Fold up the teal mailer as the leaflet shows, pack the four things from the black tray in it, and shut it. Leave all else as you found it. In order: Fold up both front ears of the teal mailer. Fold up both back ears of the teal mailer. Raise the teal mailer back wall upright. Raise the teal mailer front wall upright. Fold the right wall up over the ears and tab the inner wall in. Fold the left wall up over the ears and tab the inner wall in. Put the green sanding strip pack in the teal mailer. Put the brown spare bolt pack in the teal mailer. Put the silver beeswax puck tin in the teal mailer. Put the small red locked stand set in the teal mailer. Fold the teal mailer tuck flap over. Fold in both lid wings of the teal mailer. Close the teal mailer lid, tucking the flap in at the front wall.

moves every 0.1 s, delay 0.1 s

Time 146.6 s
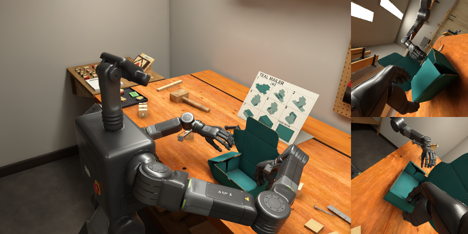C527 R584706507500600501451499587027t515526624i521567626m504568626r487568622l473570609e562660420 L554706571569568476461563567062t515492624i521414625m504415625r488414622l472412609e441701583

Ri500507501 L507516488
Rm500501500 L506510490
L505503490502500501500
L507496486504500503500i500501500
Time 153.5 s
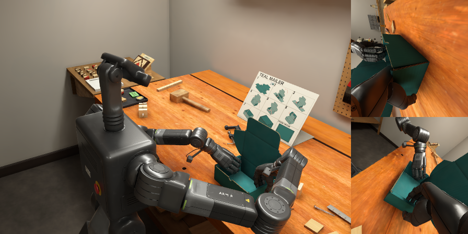C527 R584710507500600500451500587027t515526624i521568626m504568625r487569622l473570609e561661420 L562722558559568544449488585028t515473624i521428625m504433626r488438622l472433610e452695584

R501501498i500497499 L496501507r500501499l500506500
Lt500496500l500505500
Rm500494499r500497499 Lt500496500l501505500
Ri500496499 Ll501505500
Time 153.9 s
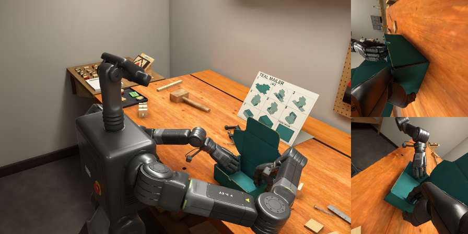C527 R584710507500600500451500587028t515526624i521569625m505569626r487570622l473570609e561661421 L562722558560567543449490585024t515468624i521428625m504431625r488437622l472440609e450695584

Rm500494498 L497502505t500496500r500501500l500505500
Ri500495499m500494498r501496500 Lt500497500l500505500
Lt500497500
Rm500493498 Lt500497500l501500500
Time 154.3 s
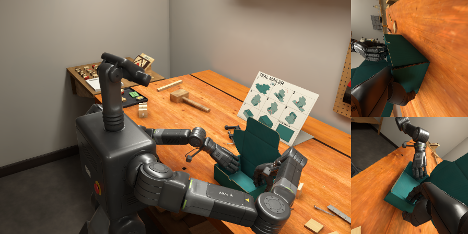C527 R584710507500600500451500587027t515526624i521568625m504568626r488569622l473570609e561661421 L562722559560567543449490585020t515465624i521428625m504431625r487437622l472445610e450695584

Rr500496499 Lt500497500
Lt500496500
Ri500495499 L496502507501501499500t500491497i500506499m500502500r500498499l500489500
L495501508502501499500t502478490i500514497m500506498
Rr500496499 L496501507504502500500t504467482i500521494m500511496r500500499
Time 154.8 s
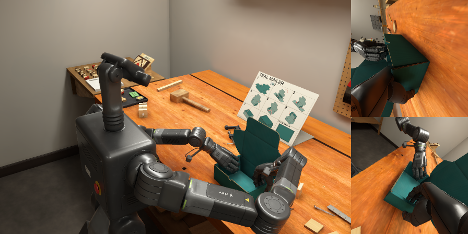C527 R584710507500600500451500587027t515526624i521568625m504568626r488568622l473570609e561661421 L561721559559567545448489585012t516458623i521431625m504433625r487435622l473436610e450695585

L496501506506502502500t504470483m500510496r500504499
Ri499495499 L496500505508503503500i499519494m501511496l500502499
Rm499494497 L496499504508503502500t503473485r501504499l500503499
Li499517494r501503499
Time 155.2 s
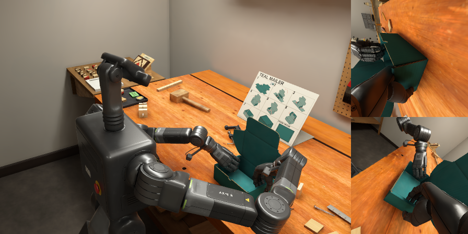C527 R584710507500600500451500587027t515526624i521567625m504568626r488568622l473570609e561661421 L561721560556567550449480584004t517454621i521434624m504436624r487438621l473435609e452694585

Rr500496498 Li499518494m500509497r500503499
Ll500501500
Rm501493498
Rr500496499
Rm501493499
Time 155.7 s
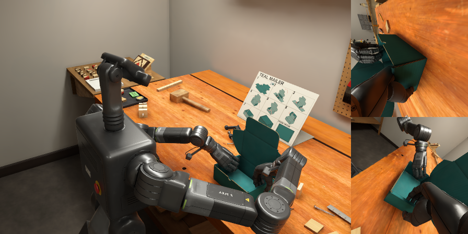C527 R584710507500600500451500587026t515526624i521567625m504568625r487568621l473570609e561661421 L560721560556566551450477584004t517454622i520434624m504436624r487439621l472437609e453693585

Lt501477488i500516495l500501500
L499501503497501497500t500490496i500507498m500504499r500501500
Rr500496500 L500502502493501494500t500501500i500499500m500499500r500499500l500499500
L500504500490501493500l500498500
Rm500494498 L500505499489502492500t500501499i500498500m500498500r500498500l500497500
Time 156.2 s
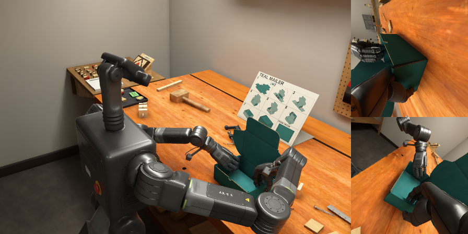C527 R584710507500600500451500587026t515526624i521567625m504567625r487568622l473570609e561661421 L561721559558567546449486585008t517457623i520433625m504435624r487438621l472436609e451694585

Rr501496499 L500506500491502494500t500500499i500497500m500498500r500497500l500497500
Ri500496500 Lt500502499i500495500m500495500r500495500l500495500
Rr501497499 Lt500512500i500494501m500494501r500494500l500494500
L498505502t499516501i500496501m500496501
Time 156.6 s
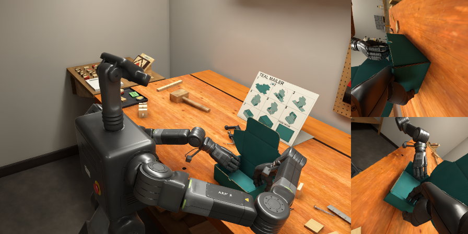C527 R584710507500600500451500587026t515526625i521567626m504567625r488567622l473570609e561661421 L562721559561568541448494585017t516462623i520429625m504432624r487434621l472432609e449695584

Ri500497499 Lt499515501i501499501m500500501r500497501
Rm500495498 Lt499506501i501502500
Li500504500
Rr500497499 Lt500495500i500505500m500504500r500504500l500505500
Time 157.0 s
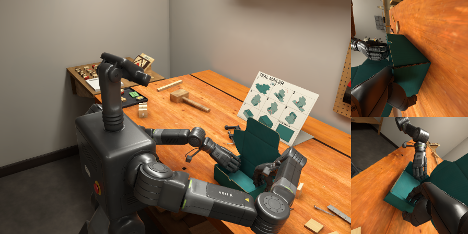C527 R584710507500600500451500587026t515526625i521567626m504567625r488567622l473570609e561661421 L562721558561568541449495586033t515477624i521428626m504430625r487430622l472429609e449695584

L498504504t500495500i500505500m500505500r500506500
Lt500495500i500506500m500505500l500505500
Ri500497499 Lt500496500i500506500m500505500r500506500l500504500
Rr499497500 L498504504t500496500i500506500m500505500r500506500l500504500
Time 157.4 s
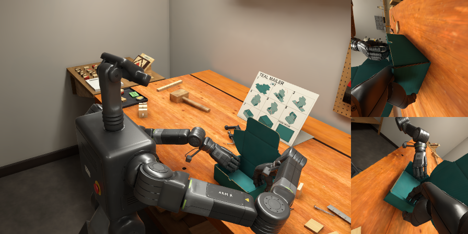C527 R584710507500600500451500587026t515526625i521567626m504567625r488568621l473570609e561661421 L562721558561568541449495586022t515471624i521434626m504436625r487436622l472434609e449695585

Lt500496500i500506500m500505500r500506500l500504500
Lt500496500i500506500m500505500r500506500l500504500
Lt500496500i500502500m500505500r500506500l500504500
Lt500496500i500500499m500500499r500501499l500504500
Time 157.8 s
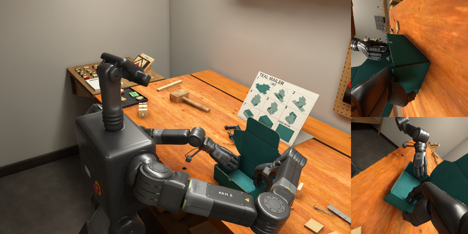C527 R584710507500600500451500587026t515526625i521567625m504567625r487568622l473570609e561661421 L562721558561568541449495586011t515467624i521440626m504441626r487442622l472439609e449695585

Rr501497499 Lt500496500m500499499l500504500
Rm500495499 Lt499496500r501499499l500504500
Lt499496500l500504500
Ri499497499 Lt500496499i500502500m500501500l501500500
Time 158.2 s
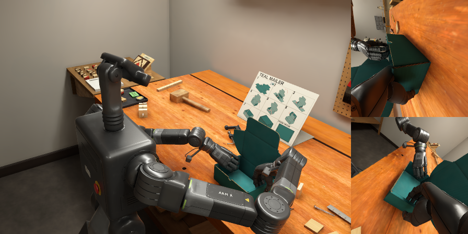C527 R584710507500600500451500587027t515526625i521567625m504568625r488568622l473570609e561661421 L562721558561568541449494586008t515463625i521439625m504440625r487441622l472444609e449695585

Rr500497499 Lt502482493i499510497m500505498r500503499
Lt504470484i499517493m501509496r500505498
Lt505465480i499519491m501511495r500506498l500502500
Li499518492r501506498
L496503505502502499500i499519492
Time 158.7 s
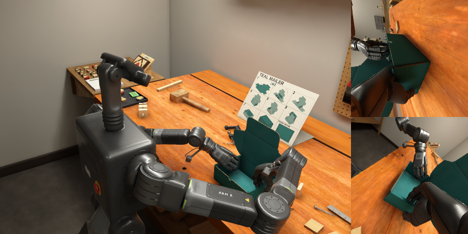C527 R584710507500600500451500587027t515526625i521568625m504568625r487568622l473570609e561661421 L562721559561568541449494586004t516460624i521441625m504441625r487442621l473443609e449695585

L496502507505502500500l500503499
L495502508507502501500l501502499
Ri500496500m500494498 L495501508507501501500
L495499508509501503500
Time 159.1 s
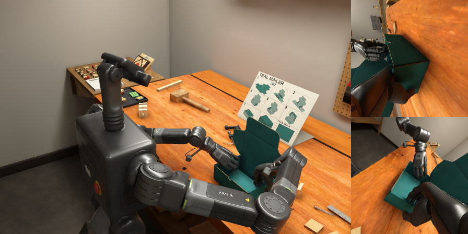C527 R584710507500600500451500587027t515526625i521568625m504568626r487569622l473570609e561661421 L561721559559568544449489586003t516459623i520440625m504441625r488443621l472445609e450694585

Rr501495499 L496498508512501504500
L497498508510500503500t503469483i499522490m500511495
Ri500495499 L498499508506500501500
Rm501492498r500494498 Li501524490
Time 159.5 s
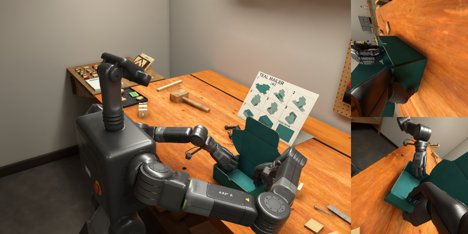C527 R584710507500600501451499587028t515526624i521568626m504569626r488570622l473570609e561661421 L560721560556566551452476584003t517457623i516439625m504441625r488444621l473445608e453692585

Ri500494498m501492497r500493498 L499500508502499499500
hold
Rm500491497 Lt502471484i504525490
Rr501493498 L498500508
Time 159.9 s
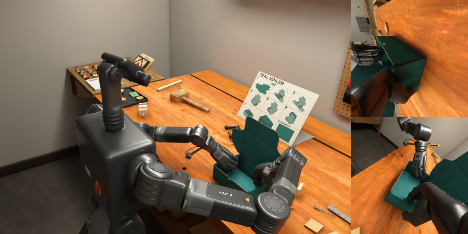C527 R584710508500600501451499587027t515526624i521568625m504568625r487569621l473570609e561661421 L560720560556565551453475584003t517457623i516439625m503441625r488444621l473445608e454692585

L498501507499498498500
R501501495 L498503505494497495500t499471484i498524490
Rr500492498 L498505503488497493500
R501501496m500491497 L498505501485497492500
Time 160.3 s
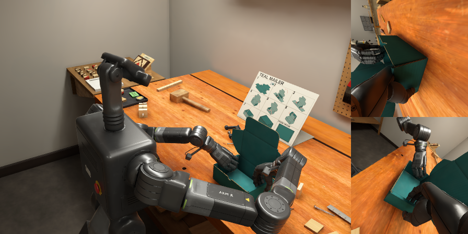C527 R584710508500600501451500587027t515526624i521567625m504568625r488569621l473570609e561661421 L560721559558566548450482585003t517458623i517439625m503441625r488444621l473445608e452693585

Ri500495499r500493499 L498504500488498493500t500469483i504523489
R502501497m500492498 L499506500496499496500
R502500497 L499507500504500500500i503520491
R502500497 L499509500507501502500t501467482i500518492r500505498
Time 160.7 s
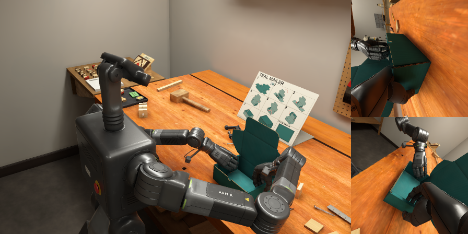C527 R583710508500600500451500587025t515526624i521565625m504566625r487566621l473570609e561661421 L561721559560567544447493584003t516460624i522442625m503442624r488443621l473444609e449696584

Ri500497500m500494498r500496499 L500511501507501503500i498517493
R502500497i500498500m500495498 L500513501506500503500
Ri500499500m501496498r501497499 L501515502505500502500t505465480i499519492m501509496
L502517503
